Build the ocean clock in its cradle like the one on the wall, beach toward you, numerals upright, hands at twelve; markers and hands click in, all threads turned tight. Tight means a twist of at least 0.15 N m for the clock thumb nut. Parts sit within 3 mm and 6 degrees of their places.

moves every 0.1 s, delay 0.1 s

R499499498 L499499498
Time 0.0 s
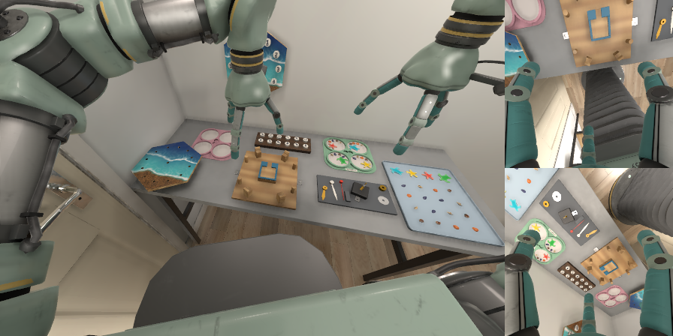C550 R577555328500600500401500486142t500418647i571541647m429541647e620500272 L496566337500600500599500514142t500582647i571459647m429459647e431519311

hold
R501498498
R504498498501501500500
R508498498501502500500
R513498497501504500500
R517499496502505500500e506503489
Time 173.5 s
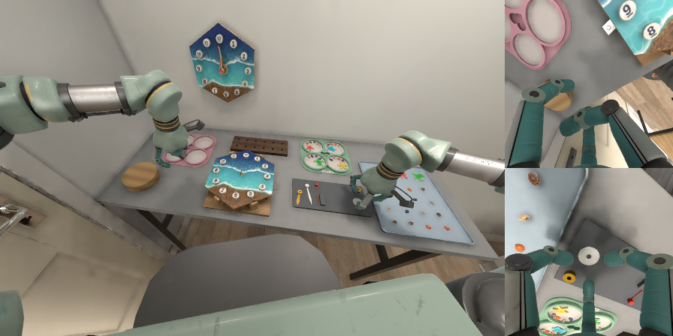C550 R595631325500600500401500515047t500468632i527516633m473516632e637554271 L436601346482598508591519463046t500471602i528484647m472484647e391533299

hold
hold
hold
R499502499
R499506499
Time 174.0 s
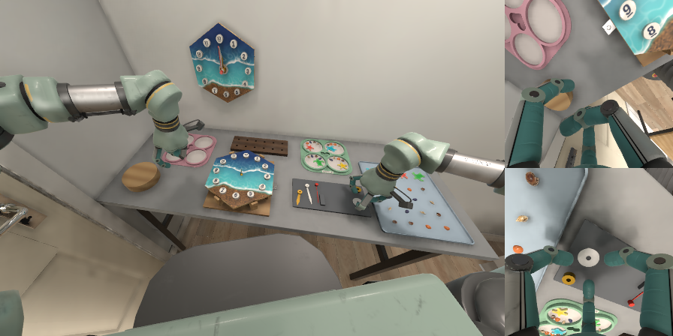C550 R595632325500600500401500515047t500468632i527516633m473516632e637555271 L436601346482598508591519463046t500471602i528484647m472484647e391532299

R499510499
R500511499
R500510499
R500508499
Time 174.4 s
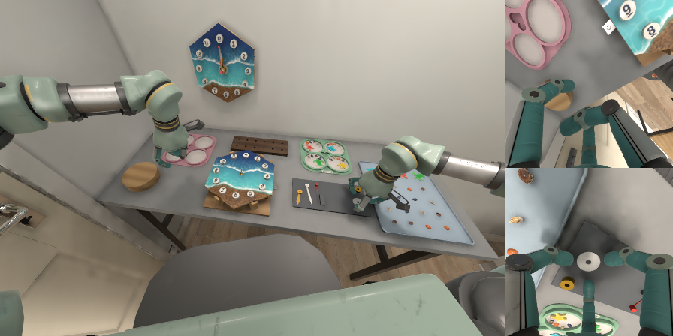C550 R595635325500600500401500515047t500468632i527516633m473516632e637555272 L436601346482598508591519463046t500472602i528484647m472484647e391532299

R499504499
hold
hold
hold
hold
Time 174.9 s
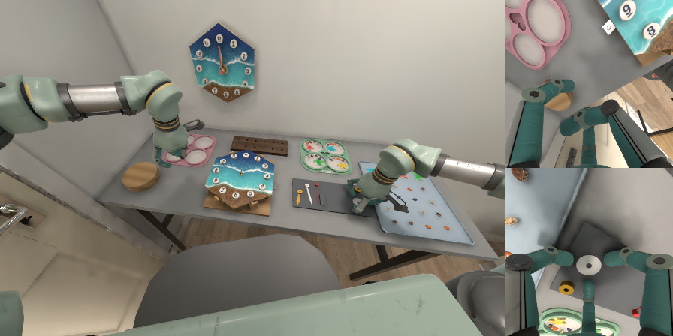C550 R595637325500600500401500515047t500468632i527516633m473516632e636556272 L436601346482598508591519463046t500471602i528484647m472484647e391532299

hold
Rt500504500i496497500m504498500
hold
Ri496497500m504498500
Rt500506500i496498500m504498500
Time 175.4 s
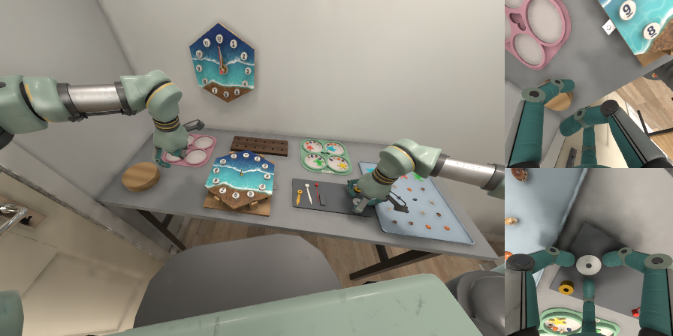C550 R595637325500600500401499515041t500471632i525514633m475514633e636556272 L436601346482598508591519463046t500472602i528484647m472484647e391532299

Ri496498500m504498500
Ri496498500m504498500
Rt500503500i496498500m504497500
Rt500503500i496498500m504497500
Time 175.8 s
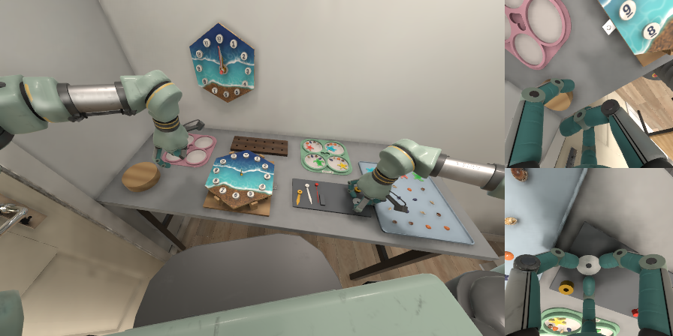C550 R595637325500600500401499515031t500476632i520512633m479512633e636556272 L436601346482598508591519463046t500471602i528484647m472484647e391532299

Rt500503500i496498500m504497500
Rt500503500i496497500m504498500
Rt500504500i496497500m504498500
Rt500504500i496497500m504498500
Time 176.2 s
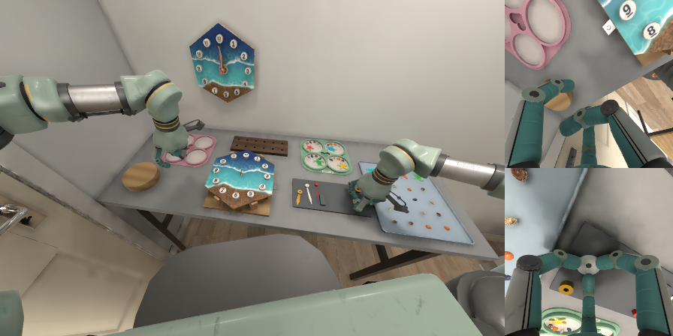C550 R595637325500600500401499515022t500480632i516509633m484509633e636556272 L436601346482598508591519463046t500471602i528484647m472484647e391532299

Rt500504500i495498500m504498500
Rt500504500i495498500m504498500
Rt500504500i495498500m504498500
Rt500504500i496497500m504497500
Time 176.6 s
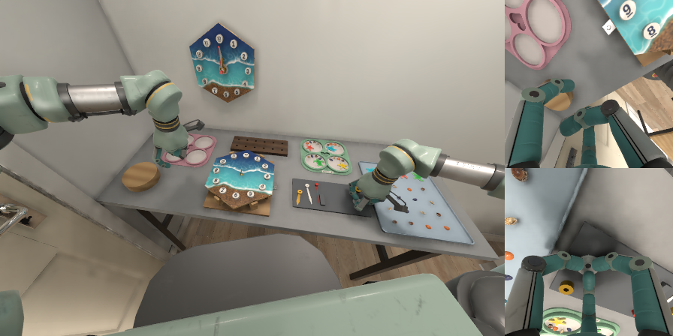C550 R595637325500600500401499515011t500485633i511506633m488507633e636556272 L436601346482598508591519463046t500472602i528484647m472484647e391532299

Rt500504500i496497500m504497500
Rt500505500i496497500m505497500
Rt500505500i496498500m505498500
Rt500505500
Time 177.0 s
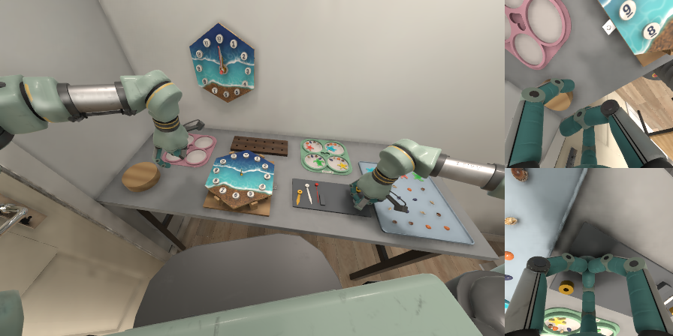C550 R595637325500600500401499515002t500489633i507504633m492504633e636556272 L436601346482598508591519463046t500471602i528484647m472484647e391532299

R500498499i498500499m502500499
R500495499t500503497i495498496m505498496
R499489499t500503497i494497496m506497496
R499481499
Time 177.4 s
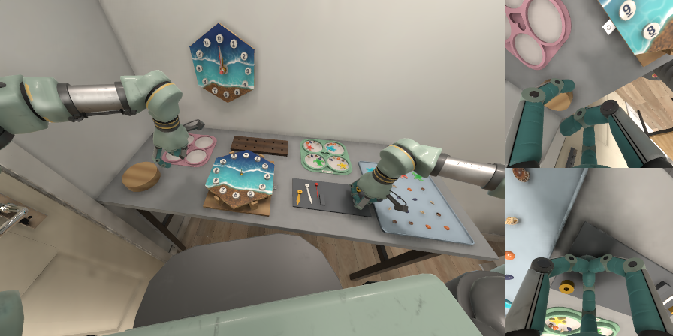C550 R595636325500600500401500515000t500492634i506504634m493504634e637556272 L436601346482598508591519463046t500472602i528484647m472484647e391533299

R499471499
R499461499
R490453500
R475447504
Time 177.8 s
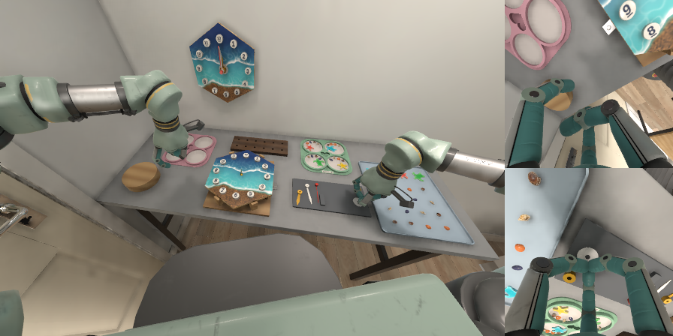C550 R595629325500600500401500515000t500492633i506503634m493503634e637554270 L436601346482598508591519463046t500471602i528484647m472484647e391532299

R454453510e486490538
R434467515e475492557
R420482519e463495572
R412493520e454499577
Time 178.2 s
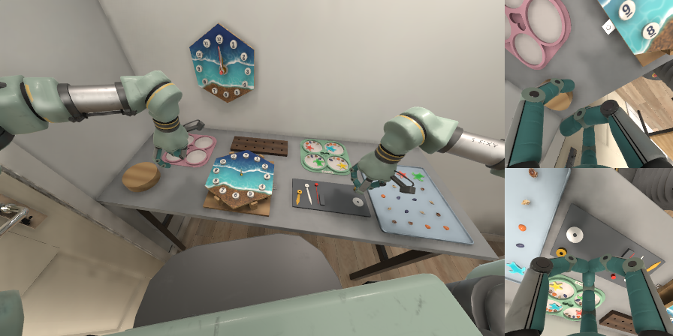C549 R584615328499600501401499516000t500492633i506503634m493503634e634552279 L436602346482598508591519463046t500472602i528484647m472484647e391533299

R410496521e444500577
R409497520
R409498520t500502498
R409498520i495498496
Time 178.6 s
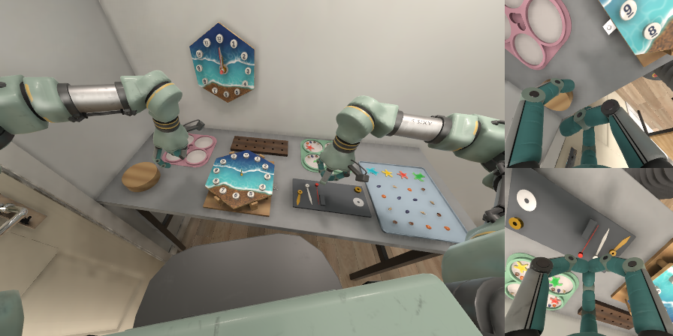C550 R556613335500600500401500515000t500492633i506503634m493503634e619551302 L436602346482598507591519463046t500471602i528484647m472484647e391532299

R409499520
R409498520
R409498520
R409498520
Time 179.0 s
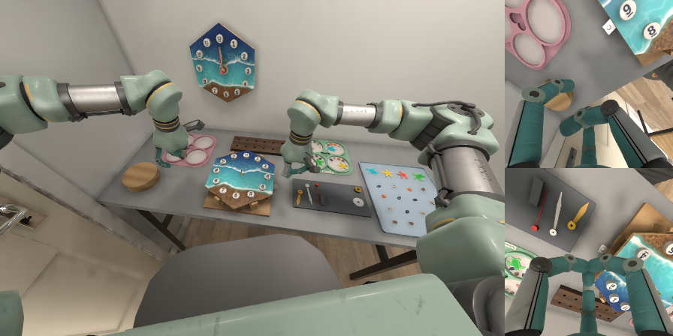C550 R528613342500600500401500515000t500491633i507503634m493503634e595552321 L436601346482598508591519463046t500471602i528484647m472484647e392532299

R413499519
R420499518
R434499515
R450500511
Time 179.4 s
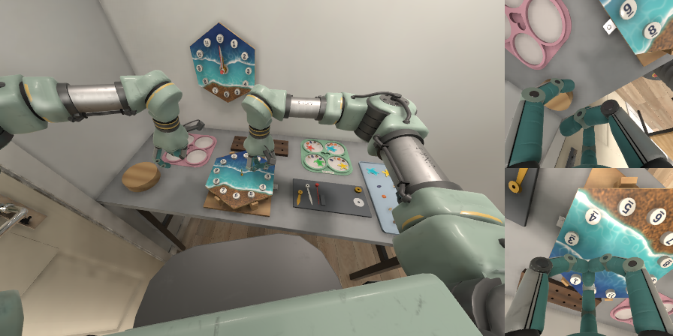C550 R500613349500600500401500516000t500491633i507503634m494503634e568553331 L437602345482598508591519463046t500472602i528484647m472484647e392532298

R468500506
hold
hold
hold
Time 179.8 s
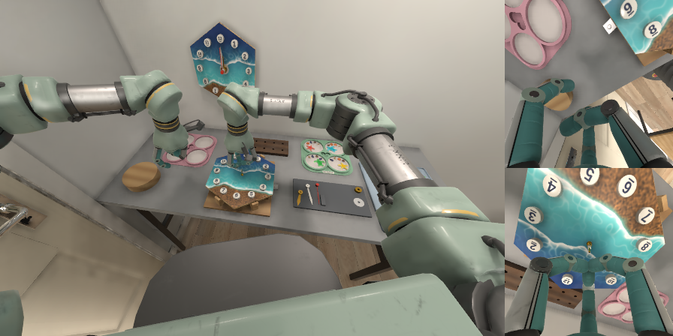C550 R488613352500600500401500516000t500491633i507503634m494503634e555553332 L437602345482598508591519463046t500471602i528484647m472484647e392532298

hold
hold
hold
hold
R502499500
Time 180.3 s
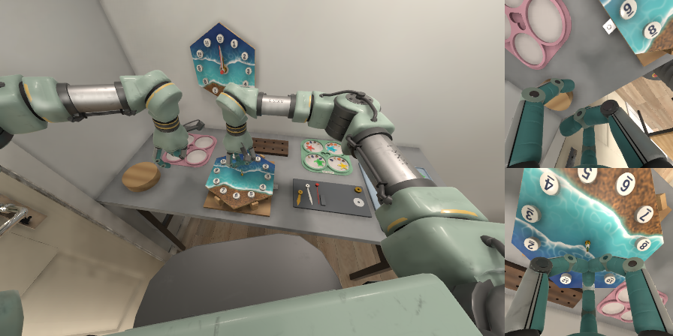C550 R487614352500600500401500515000t500491633i507503634m494503634e555553332 L437602345482598508591519463046t500471602i528484647m472484647e392532298

hold
hold
hold
hold
hold
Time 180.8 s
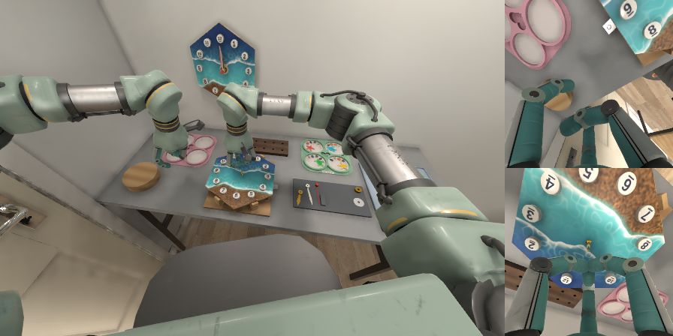C550 R487614353500600500401500515000t500491633i507503634m494503634e555553332 L437602345482598508591519463046t500472602i528484647m472484647e392532298

R504492498t500500499i497500498m503499498
R509486497t500490501i507506499m493504499
R521484494500501500500t500481500i517512499m483510499
R536487490t500479500i520513499m480512499
R555493485500503500500i516509500
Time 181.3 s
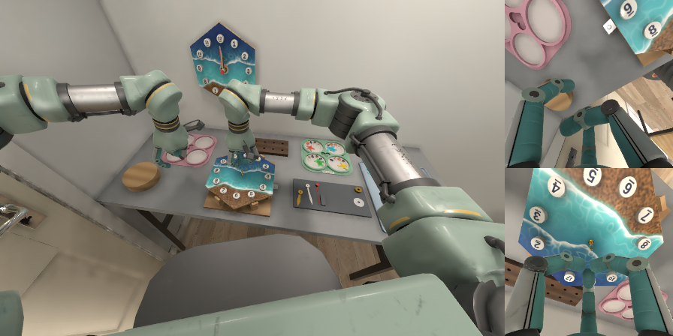C550 R489611352500600500401500516014t500482633i512507633m488506633e558552332 L437602345482598508591519463046t500471602i528484647m472484647e392532298

R570498482500503500500
R581501479500504500500i503501500
R587502478
R589503477500504500500
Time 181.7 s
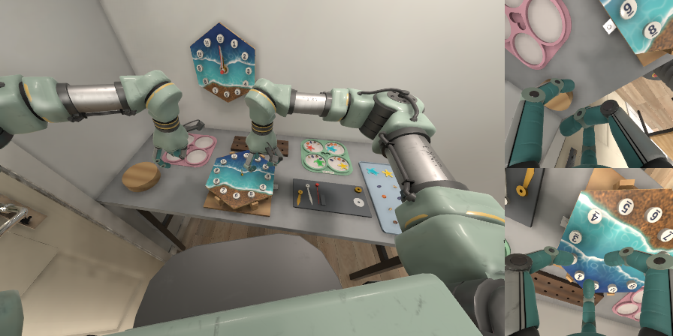C550 R508610347500600501402499519046t500468633i527516633m473515632e577551329 L437602345482598508591519463046t500472602i528484647m472484647e392532298

R589503477e580499459
R589503476499504499500e577498452
R589503476499504499500e574498445
R589503476499504499500e569500439
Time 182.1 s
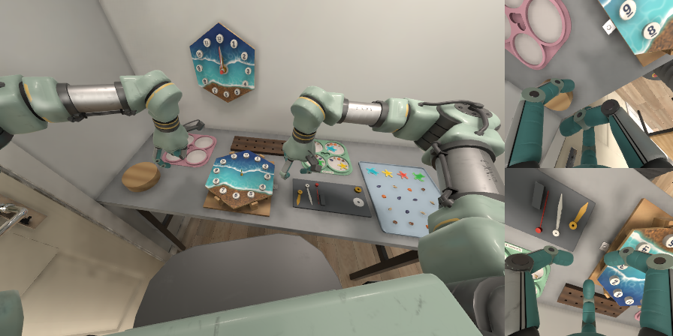C550 R536611341499600501402499522047t500468633i527516632m473516632e603551316 L436601346482598508591519463046t500471602i528484647m472484647e391532299

R589503477500504499500e563500435
R589503477500504499500e557500431
R588504477e551500428
R586510477500503500500e542502428
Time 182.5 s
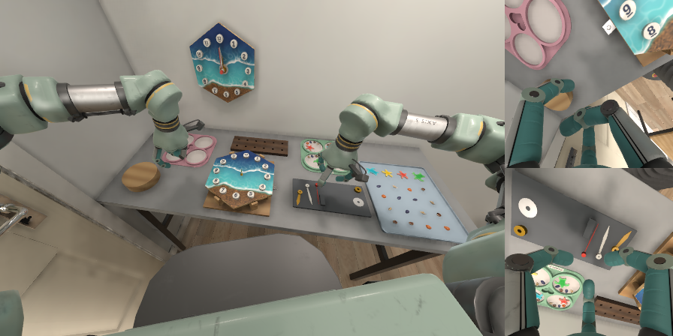C550 R565612334500600501404500527047t500468633i527516632m473516632e624551295 L436601346482598508591519463046t500471602i528484647m472484647e391532299

R581518478500503500500
R563533483500504499500
R541544488500503499500
R520545494500503499500
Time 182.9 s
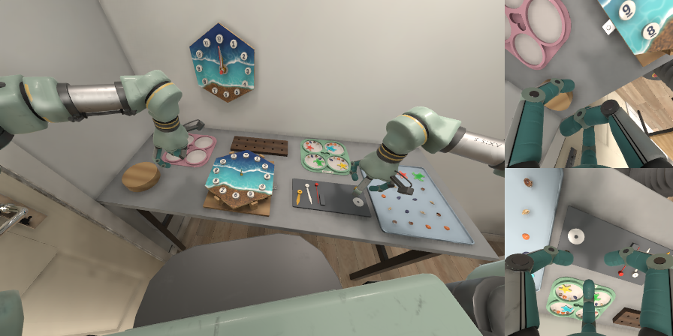C549 R590618327499600501405499530047t500468633i527516632m473516632e636552273 L436601346482598508591519463046t500472602i528484647m472484647e391533299

R508537497
R502522498
R500510498
hold
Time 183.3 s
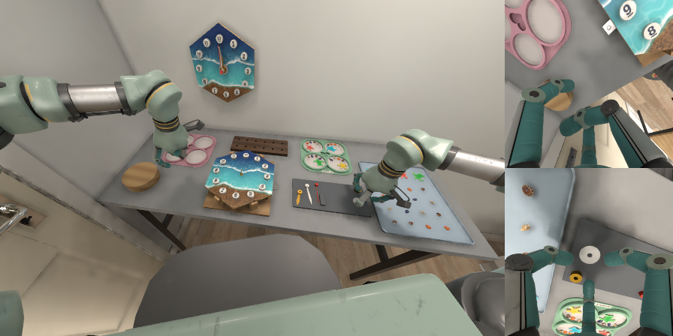C550 R596631326500600500405500532047t500468633i527516632m473516632e637555271 L436602346482598507591519463046t500471602i528484647m472484647e391533299

hold
hold
hold
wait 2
R497498499
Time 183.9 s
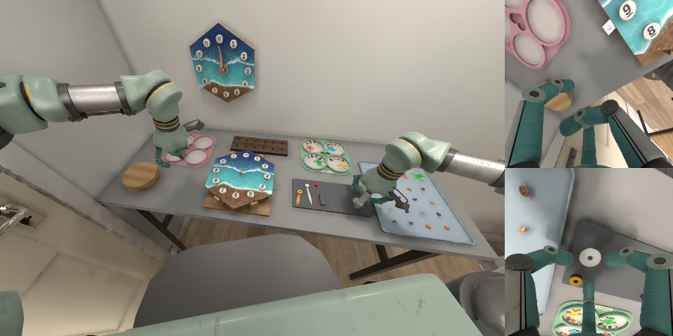C550 R596632326500600500405500532047t500468633i527516632m473516632e637555271 L436601346482598508591519463046t500471602i528484647m472484647e391532299

hold
hold
hold
hold
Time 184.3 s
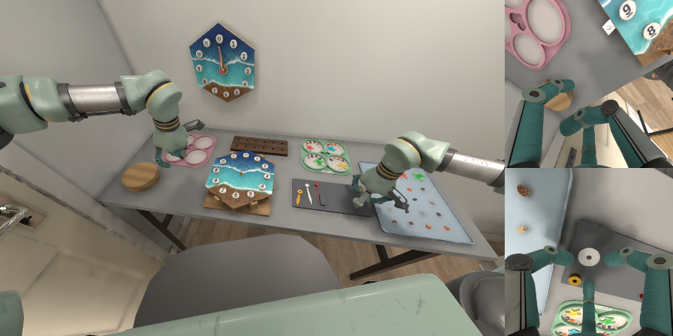C550 R595632326500600501405500532047t500468633i527516632m473516632e637555271 L436601346482598508591519463046t500472602i528484647m472484647e391532299

R499502499
R499506499
R499510499
R499512499
R499511499
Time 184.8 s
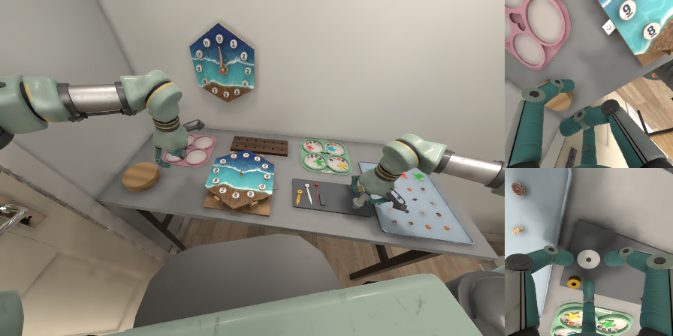C550 R595634326500600500405500532047t500468633i527516632m473516632e637555272 L436601346482598508591519463046t500471602i528484647m472484647e391532299

R499509498
hold
hold
hold
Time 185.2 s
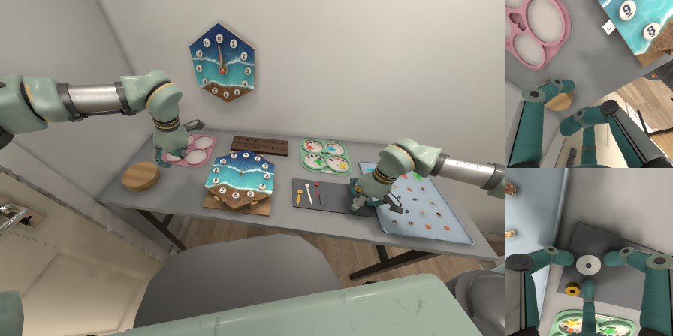C550 R595637326500600500405500532047t500468633i527516632m473516632e636556272 L436601346482598508591519463046t500471602i528484647m472484647e391532299

hold
hold
hold
Rt500504500i496498500m504498500
hold
